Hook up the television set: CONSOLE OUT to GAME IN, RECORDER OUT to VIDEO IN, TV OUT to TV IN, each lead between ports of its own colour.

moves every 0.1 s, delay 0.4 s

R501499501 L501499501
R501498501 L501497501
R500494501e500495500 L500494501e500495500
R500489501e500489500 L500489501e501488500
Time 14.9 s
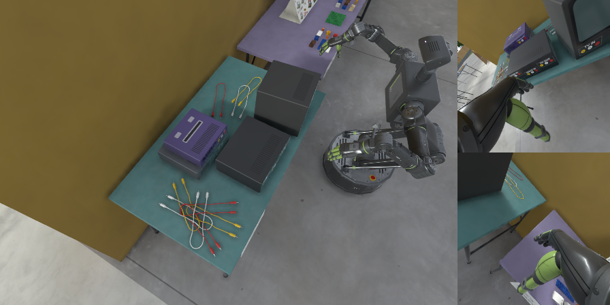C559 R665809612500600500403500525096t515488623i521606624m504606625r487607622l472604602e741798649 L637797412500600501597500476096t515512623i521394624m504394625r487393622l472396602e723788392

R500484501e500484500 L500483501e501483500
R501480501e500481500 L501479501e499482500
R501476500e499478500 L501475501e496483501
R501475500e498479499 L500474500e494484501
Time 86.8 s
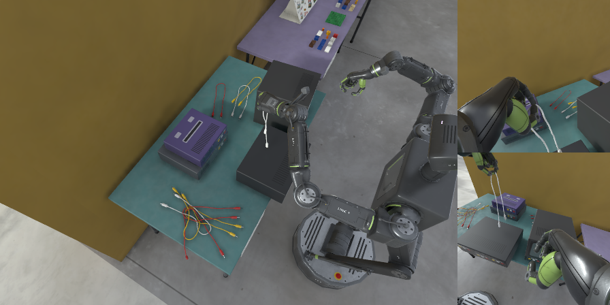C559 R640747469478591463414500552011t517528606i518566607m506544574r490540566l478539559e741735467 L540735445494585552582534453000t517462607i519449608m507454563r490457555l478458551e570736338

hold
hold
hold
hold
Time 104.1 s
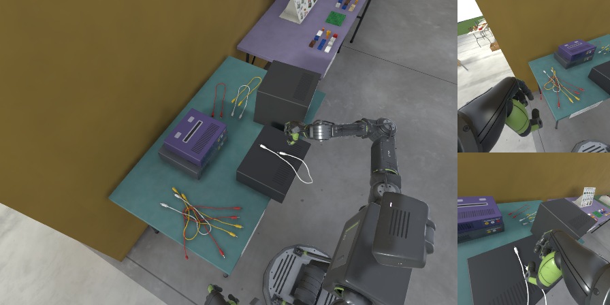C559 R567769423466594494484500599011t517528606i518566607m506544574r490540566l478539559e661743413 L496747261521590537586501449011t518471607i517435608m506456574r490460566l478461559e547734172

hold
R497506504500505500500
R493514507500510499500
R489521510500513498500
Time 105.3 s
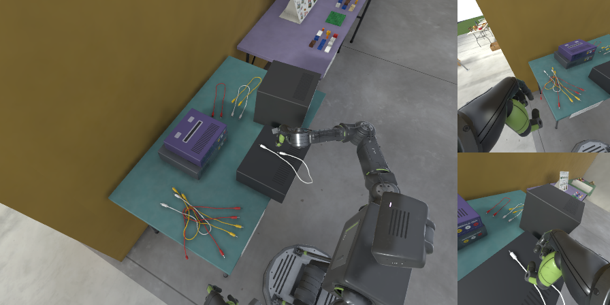C559 R557787431470595507524501597011t517528606i518566607m506544574r490540566l478539559e640752414 L495748260521590537586500449011t518471607i517435608m506456574r490460566l478461559e547733172

R491537504500513499500
R496533502500510499500
R499526500500506500500
R501515500
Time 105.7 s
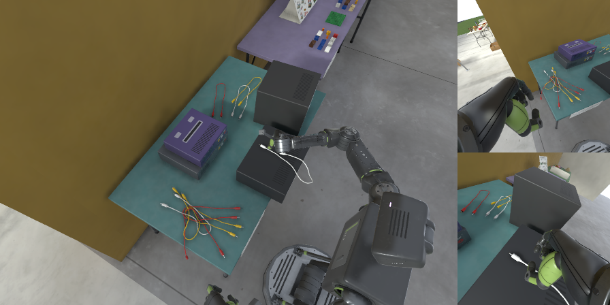C559 R551803435475596513549500587011t517528606i518566607m506544574r490540566l478539559e627759412 L495748260521590537586500449011t518471607i517435608m506456574r490460566l478461559e547734171

hold
hold
hold
hold
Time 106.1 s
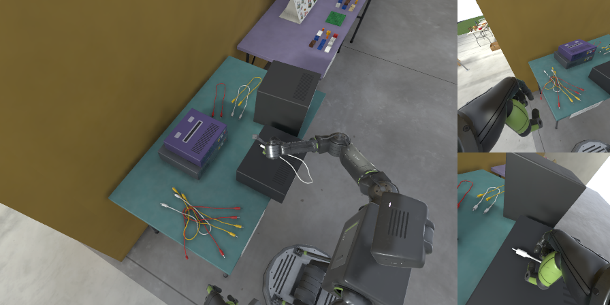C559 R550815436477596515557500582011t517528606i518566607m506544574r490540566l478539559e623765409 L495748260521590537586500449011t518471607i517435608m506456574r490460566l478461559e547734171

R498501505
R496503510
R495505513
R494507514501500500500
R496508510
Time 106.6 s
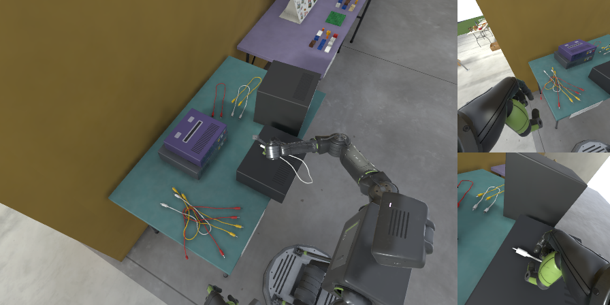C559 R550815436477596516557500582011t517528606i518566607m506544574r490540566l478539559e622765409 L495747260521590537586501449011t518471607i517435608m506456574r490460566l478461559e547734171

R499509504
R501508501500500500500
R501506500
R501505500
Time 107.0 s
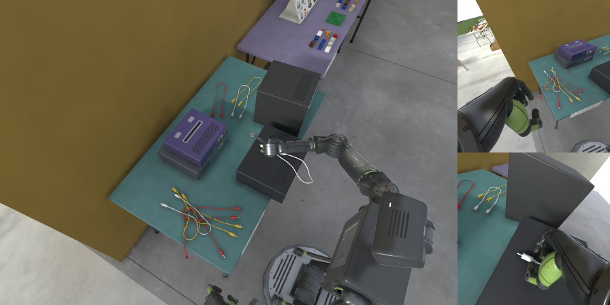C559 R547818442477596516557500582011t517528606i518566607m506544574r490540566l478539559e619766408 L495748260521590537586500449011t518471607i517435608m506456574r490460566l478461559e547734171

R501504500
hold
hold
Rt500500501
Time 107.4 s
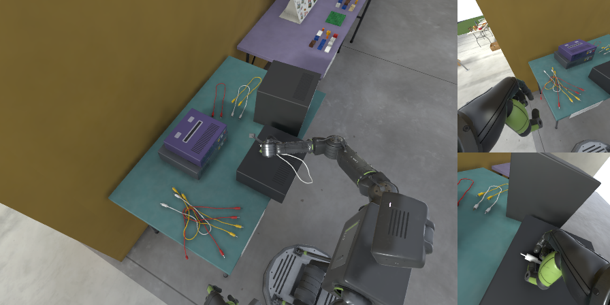C559 R547821443478596516557500582011t517528606i518566607m506544574r490540566l478539559e619767407 L496747260521590537586500449011t518471607i517435608m506456574r490460566l478461559e547734171

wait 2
R500500499
R500499498t500504501i500496501
hold
Rt500503500i501495500
Rt500502500i501494500
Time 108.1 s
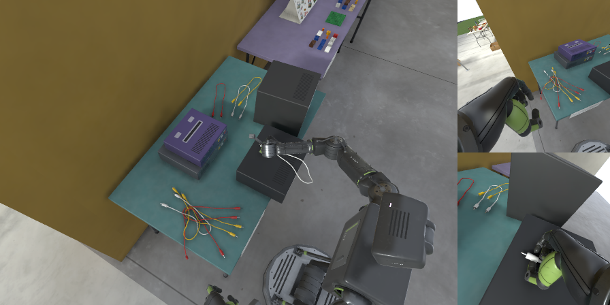C559 R547822442477596516557500582010t518529606i518566607m506544574r490540566l478539559e619768407 L495748260521590537586501449011t518471607i517435608m506456574r490460566l478461559e547734172

R501500501t500502500
Rt500502500i500495500
Rt500502499i500497498
Rt501509495i502491494m500500497r500500497l501500498
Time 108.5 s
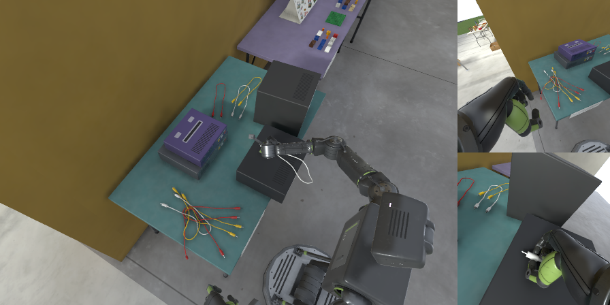C559 R546822442477596516557500582004t518533606i518560608m506543574r490540566l478539559e619768407 L495748260522590537586500449011t518471607i517435608m506456574r490460566l478461559e547734171

Rt502515491i503486490
Rt502516490i503485490m500500497r500500497l501501497
Rt502513493i502487493m500500497r500500497
Rt501508497i501491497m500500497r500500497l501500498
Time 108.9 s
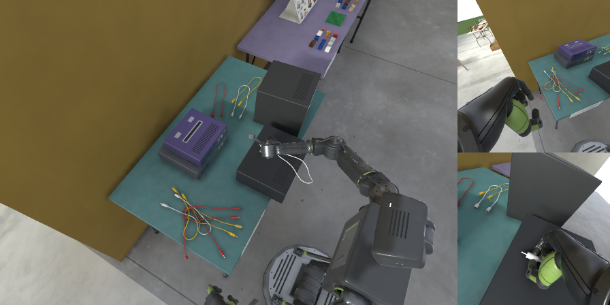C559 R546822442477596516557500582001t517534606i519557607m506543573r490540566l479539559e619768407 L495748260521590537586501449011t518471607i517435608m506456574r490460566l478461559e547734171

Rt501506497i501493497m500500497r500500497l500500498
R501500500t501507497m500500497r500500497l500500498
R501501500i501492496m500500497l500500498
Rm500500497r500501497l500501498
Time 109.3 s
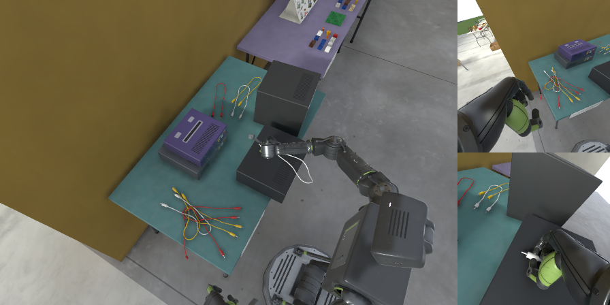C559 R546822442478596516557500582000t518535605i519556607m506544569r490540562l479540555e619768407 L495747260521590537586500449011t518471607i517435608m506456574r490460566l478461559e547734171

Rt501509496i502491495m500500497l500501498
R501502500t501511495i502489494m500501498
R501501500t501513493i502487492r499501499l500501499e499496501
R501499500t502515492i503486491m500501499e499496501
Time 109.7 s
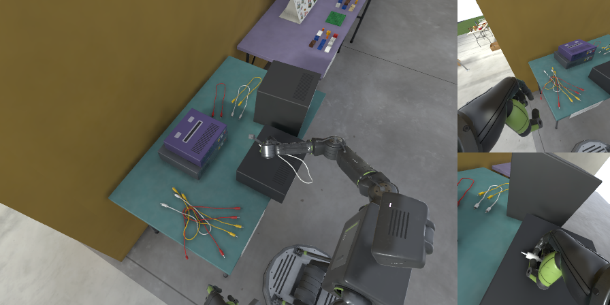C559 R546822442477596516557500582000t518535606i519556608m506544565r490540558l479540553e619768407 L496747260521590537586501449011t518471607i517435608m506456574r490460566l478461559e547734171

R501496500t502516491i503485490r500502499
R502492500t502512494i501488494
R502489500t501507496i501492496m500501499r500501499l500501499
R501491500t501507497i500493497r499501499
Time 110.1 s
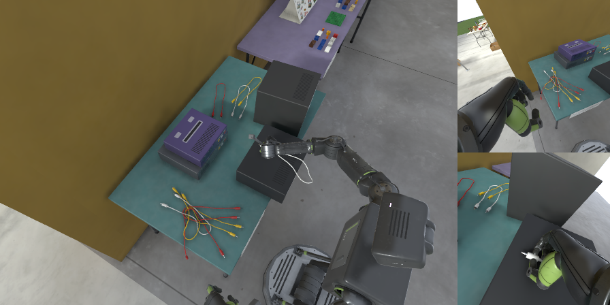C559 R546822442477596516557500582001t517535606i520556607m506544563r490541557l478541551e618767407 L495747260521590537586501449011t518471607i517435608m506456574r490460566l478461559e547734171

Ri500493496
Rm500499501l500499500
hold
hold
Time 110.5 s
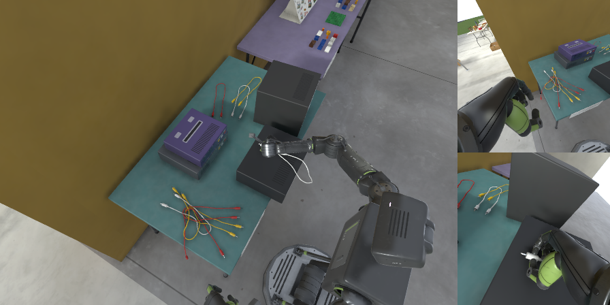C559 R547819442477596516557500582001t517535606i518556608m506546562r490543556l478542550e619766408 L496748260521590537586500449011t518471607i517435608m506456574r490460566l478461559e547733171

R502490497499500501500
R505483492497500501500
R510490483495501503500
R513502476493501503500
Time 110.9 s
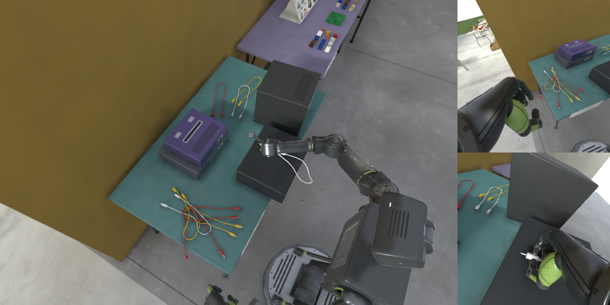C559 R546819442478596516557500582001t517534606i520556608m506545563r489543555l477542550e619765408 L495748260521590537586500449011t518471607i517435608m506456574r490460566l478461559e547733171

R509505483495500502500t502509496i501491495
Rt502510495i501490494
hold
Rt502508496i501493496
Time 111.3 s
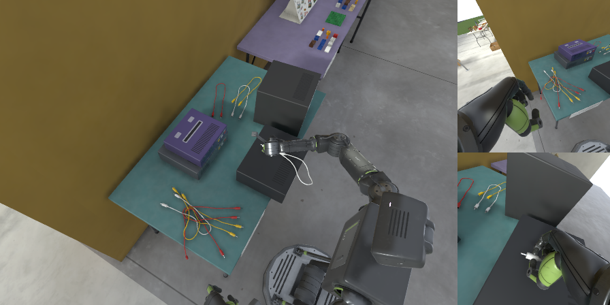C559 R549815436475596511558506582001t517534606i520556608m506545563r489543555l477542550e622765409 L495747260522590537586500449011t518471607i517435608m506456574r490460566l478461559e547733171

hold
hold
hold
hold
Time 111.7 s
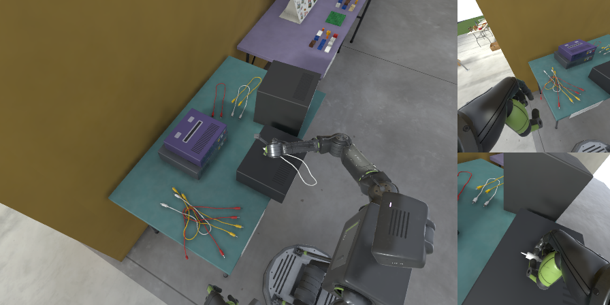C559 R550816433474596508557509581001t518534606i519556608m506545563r489543555l477542550e624766409 L495748260522590537586500449011t518471607i517435608m506456574r490460566l478461559e547733171

hold
B502500500
B510500500
B521501500
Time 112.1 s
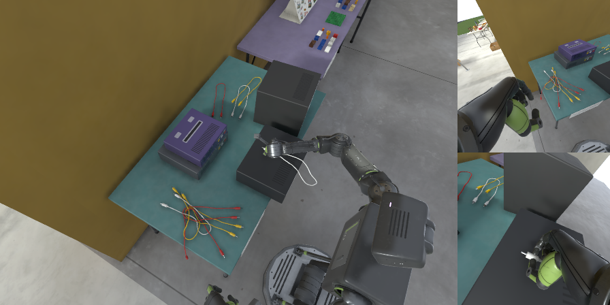C559 R550816433474596508557509581001t518534606i519556608m506545563r489543555l477542550e624766409 L496747260521590537586501449011t518471607i517435608m506456574r490460566l478461559e547733171

R498501501 B532502500
B541502500
B548502500
B552502500
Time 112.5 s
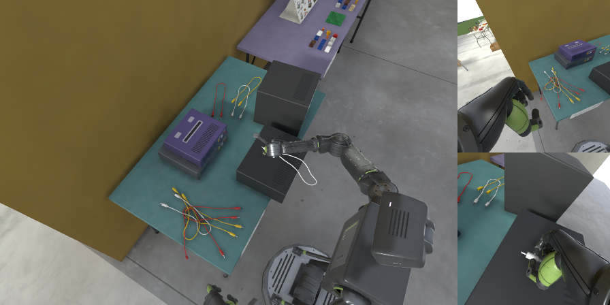C559 R549815434473596508557509582001t518534606i519556608m506545563r489543555l477542550e623766410 L494747261521590537586501449011t518471607i517435608m506456574r490460566l478461559e546733172

B554502500
B552502500
B549502499
B543502499
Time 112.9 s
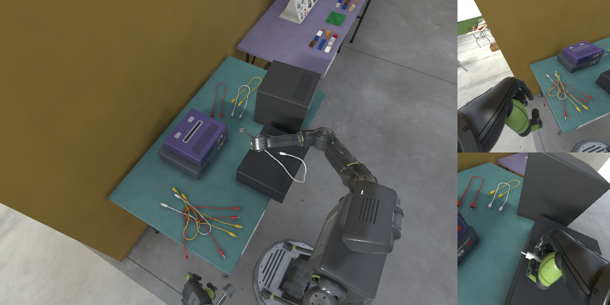C559 R528816445474596508557509582001t518534606i519556608m506545563r489543555l477542550e603766421 L474748272522590537586500449011t518471607i517435608m506456574r490460566l478461559e526733183

B534501500
B524501500
B512501500
hold
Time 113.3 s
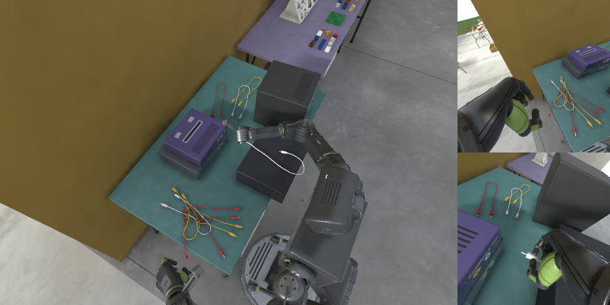C559 R509816455474596508557509581001t518534606i519556608m506545563r489543555l477542550e584766431 L454748282522590537586500449011t518471607i517435608m506456574r490460566l478461559e507733193

hold
hold
hold
hold
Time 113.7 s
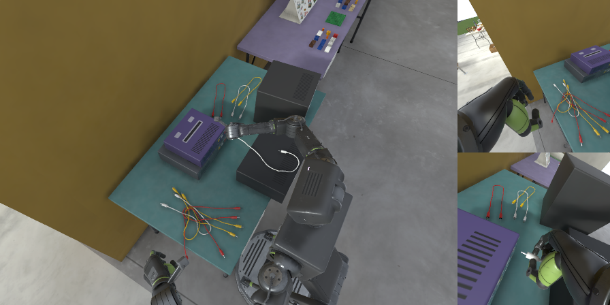C559 R503816459474596508557509581001t518534606i519556608m506545563r489543555l477542550e579765434 L448748285522590537586500449011t518471607i517435608m506456574r490460566l478461559e502733196

hold
hold
hold
hold
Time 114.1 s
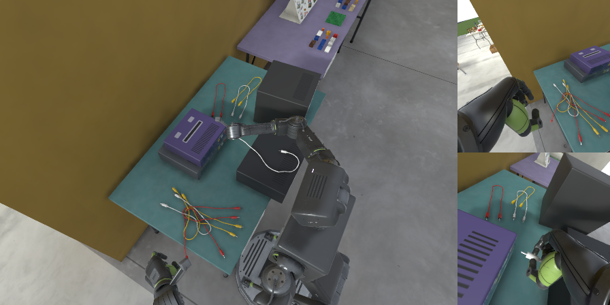C559 R504816458474596508557509581001t518534606i519556608m506545563r489543555l477542550e578766434 L449747285521590537586501449011t518471607i517435608m506456574r490460566l478461559e501733196

hold
hold
R505503489498500501500
R509509478495500503500
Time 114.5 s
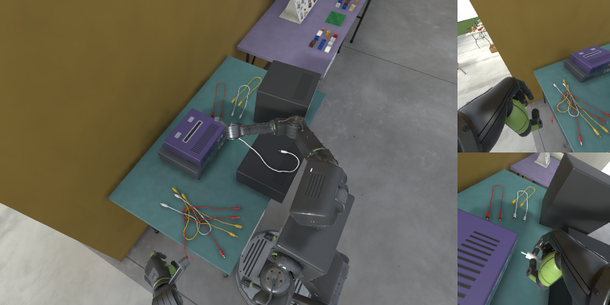C559 R504816458474596508557509581001t518534606i519556608m506545563r489543555l477542550e578766434 L449747285522590537586501449011t518471607i517435608m506456574r490460566l478461559e501733196

R509523479495500503500
R506537484496499502500
R503544490
R502542496499500501500i501491495e499514493
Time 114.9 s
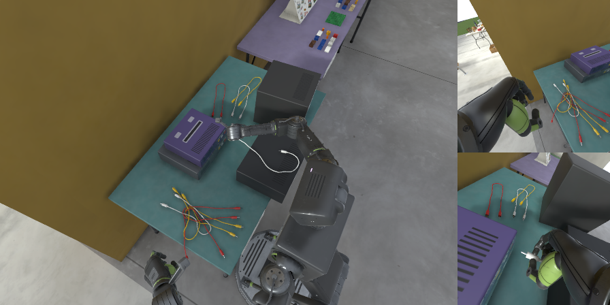C559 R505818453472596505557513581001t518534606i519556608m506545563r489543555l477542550e581767434 L449748285522590537586500449011t518471607i517435608m506456574r490460566l478461559e501733196

R502535499
R501526499t500510496i502490495
R501513499t500509496i502491495
hold
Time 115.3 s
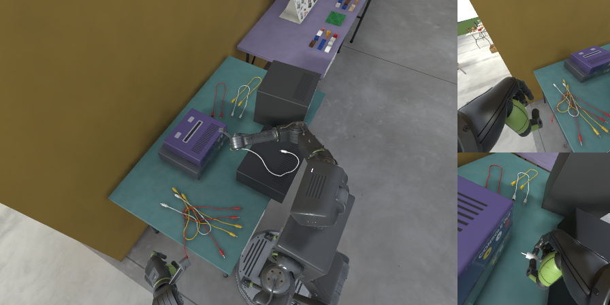C559 R507834449470595501556517581001t518534606i519556608m506545563r489543555l477542550e582773432 L449747285521590537586501449011t518471607i517435608m506456574r490460566l478461559e501733196

hold
hold
R501499501
hold
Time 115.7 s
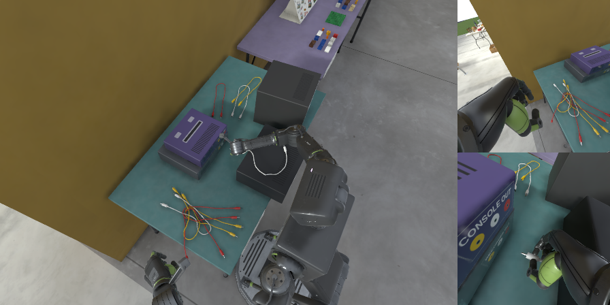C559 R507843448469595501556517581001t517534606i519556608m506545563r489543555l478542550e581777429 L449748285522590537586500449011t518471607i517435608m506456574r490460566l478461559e501733196

hold
hold
hold
hold
hold
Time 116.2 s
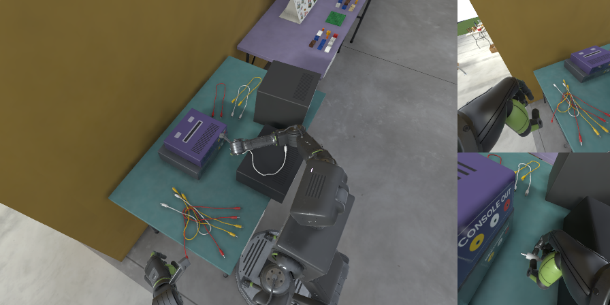C559 R507843449469595501556517581001t517534606i519556608m506545563r489543555l478542550e581777429 L449748285522590537586500449011t518471607i517435608m506456574r490460566l478461559e501733196

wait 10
R496499503500500501500
R490499507501501502500
R485499511501501502500
R485499512501501502500
R486498510501502503500
R490498508
R495498504501500501500
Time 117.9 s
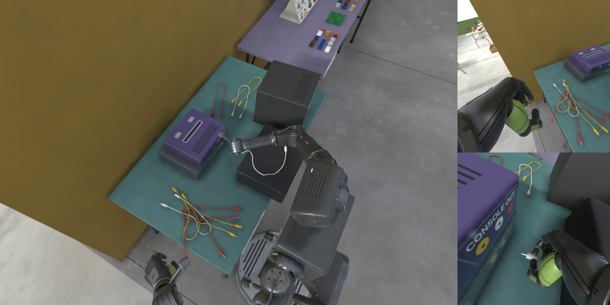C559 R503843451468595502557517580001t517534606i519556608m506545563r489543555l478542550e578777429 L449747285521590537586501449011t518471607i517435608m506456574r490460566l478461559e501733196

hold
R501499500
hold
hold
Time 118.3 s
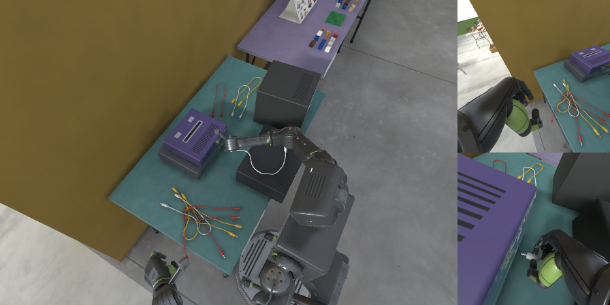C559 R498843455466594504558518580001t517534606i519556608m506545563r489543555l477542550e574777427 L449748285522590537586500449011t518471607i517435608m506456574r490460566l478461559e501733196

hold
R498499502500501499500
R495499504
R495499503500501499500
R496499503
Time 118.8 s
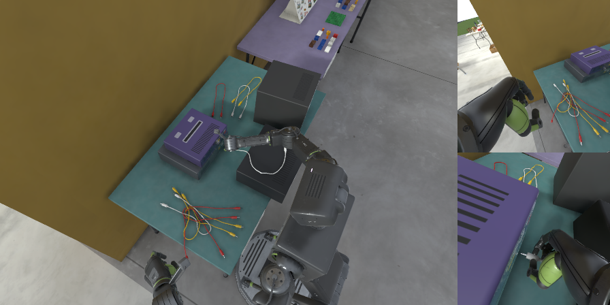C559 R498843455465594504557518580001t517534606i519556608m506545563r489543555l477542550e574777427 L449748285522590537586501449011t518471607i517435608m506456574r490460566l478461559e501733196

R496499503500502500500
R496499503500503500500t502510496i501490495
Rt503511494i502488493
Rt504513493i503487492
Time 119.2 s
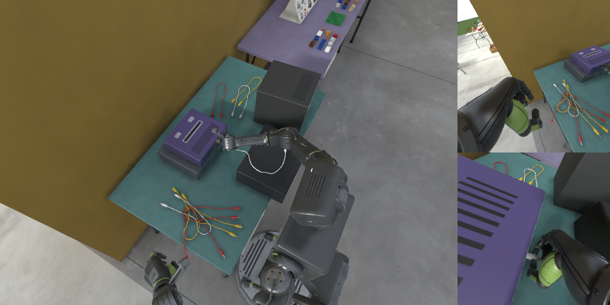C559 R495843457467594504559517579001t517535606i519556608m506545563r489543555l477542550e571777426 L449748285522590537586500449011t518471607i517435608m506456574r490460566l478461559e501733196

Rt504515492i503485491
Rt504517491i504484490
Rt504519489i504483488
R500498501i504483489
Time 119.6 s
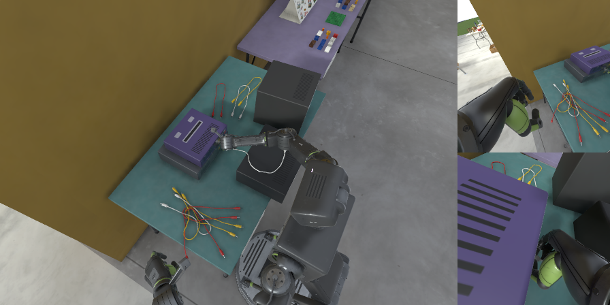C559 R495843457467594505561517577001t516535606i519556608m506545563r489543555l477542550e569777425 L449747285521590537586501449011t518471607i517435608m506456574r490460566l478461559e501733196

R498498502500503500500
R496498503500506500500
R495498504499507499500
R494498505499507499500
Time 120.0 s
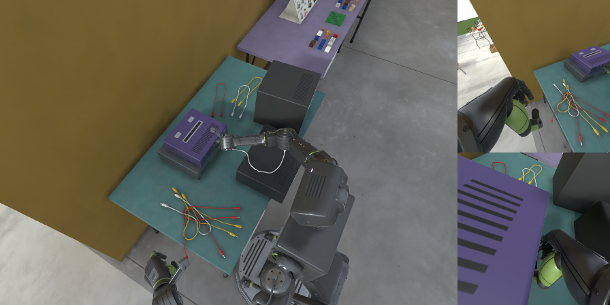C559 R494843457468594505561517577001t516535606i519556608m506545563r489543555l477542550e568777425 L449748285522590537586500449011t518471607i517435608m506456574r490460566l478461559e501733196

R493498505500508500500
R492498505500507500500
R491498505500506500500
R493498504500505499500
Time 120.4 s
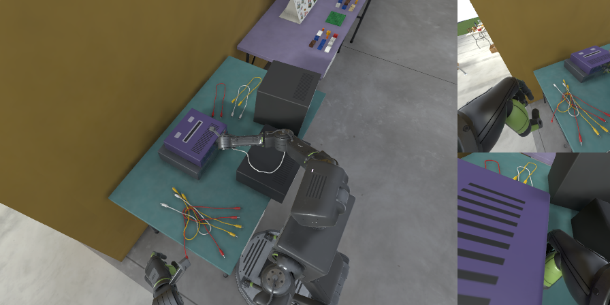C559 R494843458470595507568517571000t514535606i519556608m506545563r489543555l477542550e564777423 L449747285521590537586501449011t518471607i517435608m506456574r490460566l478461559e501733196

hold
hold
R494498504500500501500
hold
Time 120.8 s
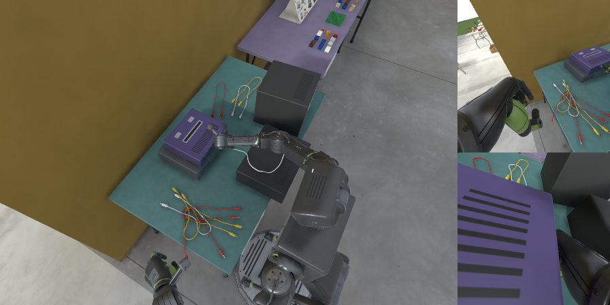C559 R492843458472596509575516564000t512536605i519556608m506545563r489543555l477542550e559777421 L449747285521590537586501449011t518471607i517435608m506456574r490460566l478461559e501733196

hold
R498498502t506514493i503486492e501496503
R502499500t502505498i501495498
R502500500t500499500i500501500
R501500500t500496501i500503500
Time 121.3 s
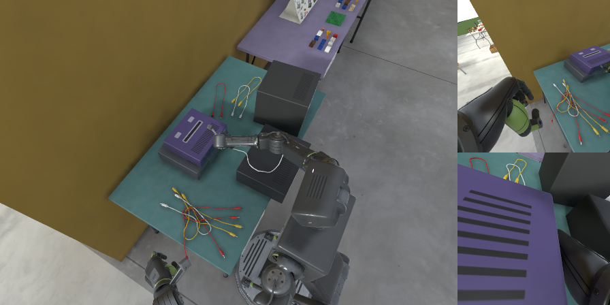C559 R492843458472596510576516564000t512536605i519556608m506545563r489543555l477542550e558777421 L450747285521590537586501449011t518471607i517435608m506456574r490460566l478461559e501733196

Rt500494501i500504499
R502499499t503492501i499509499m500499505r500498504l501498502
R504495499t504496500m500498507r500499503l501498505
R506490499t504499500i499504501m500499507r500498507l501499504
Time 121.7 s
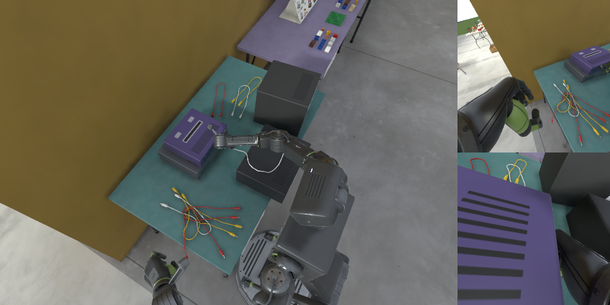C559 R492843458472595510575516564001t512535606i518558608m506545563r489543555l477542550e560777422 L449748285522590537586500449011t518471607i517435608m506456574r490460566l478461559e501734196

R508483498t503501500i500500501m500500506r500499504l501499506
R509477497
R508472495500495500500m500500503r500500502l500500504
R506467493501490500500l500500502
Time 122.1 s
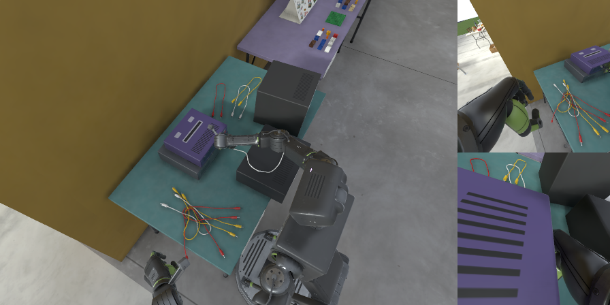C559 R493841458472595510575516564012t515528607i518566607m506543569r490541560l478540554e561776423 L449748285522590537586500449011t518471607i517435608m506456574r490460566l478461559e501734196

R503460490501486500500r500500502e515484514
R499455488501483500500r500500502e513480514
R497455487501482501500
R495456487501482501500
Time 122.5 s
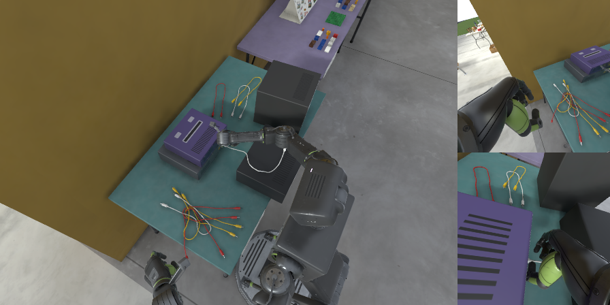C559 R496829455471595508570515569011t517528607i518566608m506543574r490541564l478539559e568773428 L449747285522590537586501449011t518471607i517435608m506456574r490460566l478461559e501734196

R493459486502482501500r500500501
R492464484502482501500
R491471483501482501500
R490476481501481501500
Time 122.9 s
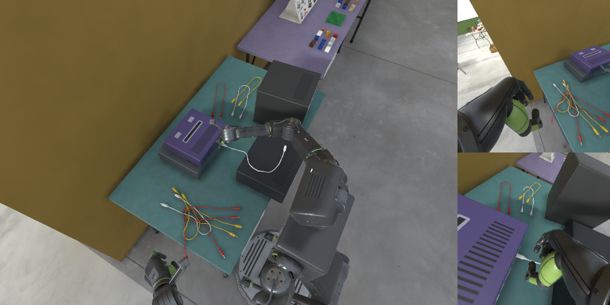C559 R495812450469595503552514584011t517528607i518566608m506543574r490541565l478539560e572767432 L449748285522590537586500449011t518471607i517435608m506456574r490460566l478461559e501734196

R490480480501481501500e501490503
R490483480501482501500t500494500i499506500
R489486478501482502500t499491500i498510499
R488488477500482502500t499491500
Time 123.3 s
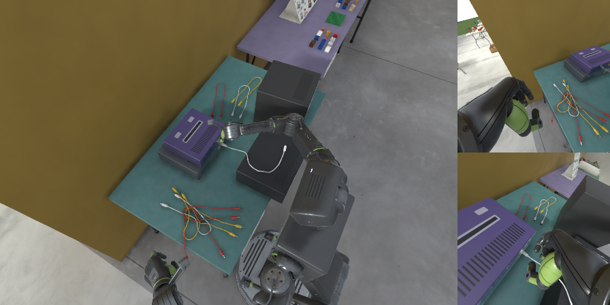C559 R490797441467594496523512597011t517528607i518566608m506543574r490541566l478539560e574760435 L449748285522590537586500449011t518471607i517435608m506456574r490460566l478461559e501734196

R488490477500482502500
R488492476501481502500t500498500i500501500
R488494476501481502500
R487495475500482502500
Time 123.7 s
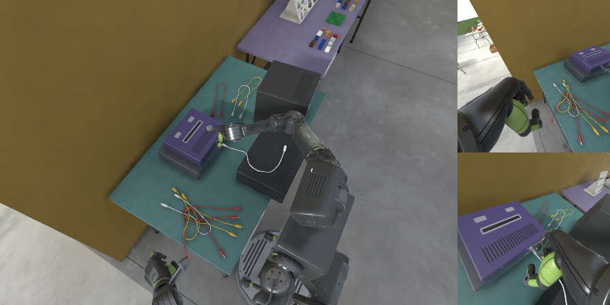C559 R485790432468594489496511599023t516520607i516574607m506543574r490541566l478539560e573758435 L449748285522590537586500449011t518471607i517435608m506456574r490460566l478461559e501734196

R487496475500482502500e495498499
R487497475500482502500
R487498475500482502500
R487500475499482502500
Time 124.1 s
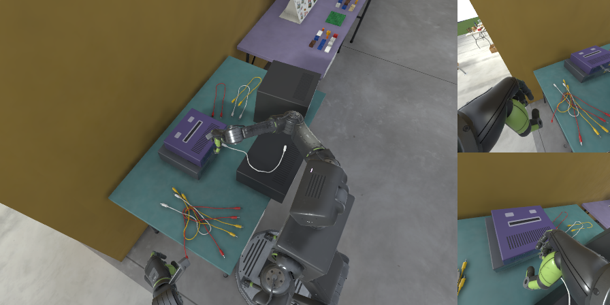C559 R479788421470593481468509594026t516518607i516575607m506543574r490541566l478539560e571758435 L449748285522590537586500449011t518471607i517435608m506456574r490460566l478461559e501734196

R487500475499481503500
R487501474499481503500
R487502475500482502500 L502497504498502501500
R487504476499482502500 L502498509497504502500
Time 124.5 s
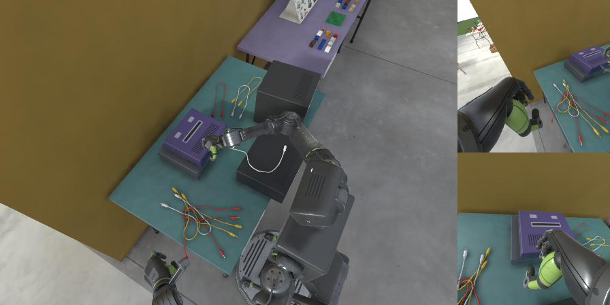C559 R472787409474593473443508582026t516518607i516575607m506543574r490541566l478539560e568758433 L449748285522590537586500449011t518471607i517435608m506456574r490460566l478461559e501733196

R487506476499482502500e490502495 L501516515496505502500
R488507476499482502500 L501535519495506502500
R488508476499482502500 L502544520496505502500
R488511476499482502500 L502545520497504502500
